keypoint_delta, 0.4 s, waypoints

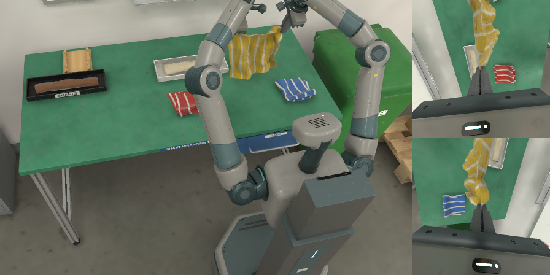R 372 991 1335, -9 93 36, -22 -38 90, 2. L 145 991 1278, -9 93 36, 22 37 -90, 2. Base. Camera 2195, 4 80 60, 100 -5 0

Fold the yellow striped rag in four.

R500500500499498504501502496 L500500500499498504501502496 B500500500
